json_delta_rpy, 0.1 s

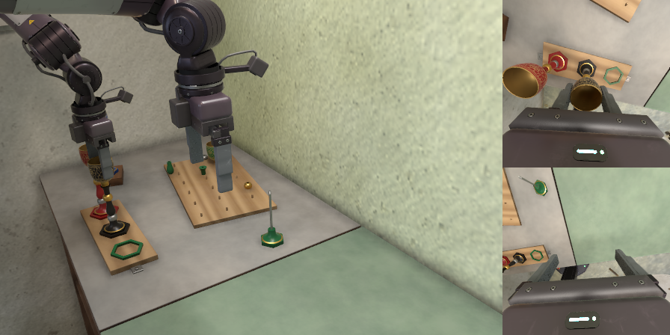R 526 -263 1111, 0 0 -100, 0 -100 0, 110. L 406 119 991, 0 0 -100, 24 -97 0, 51. Base. Camera 320 -886 1406, 37 83 -42, 90 -43 -6

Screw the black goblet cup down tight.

{"left": {"position": {"x": 0.3, "y": 0.3, "z": -0.3}, "rotation": {"roll": 0.0, "pitch": 0.0, "yaw": -11.9}, "grip": 0.42}}
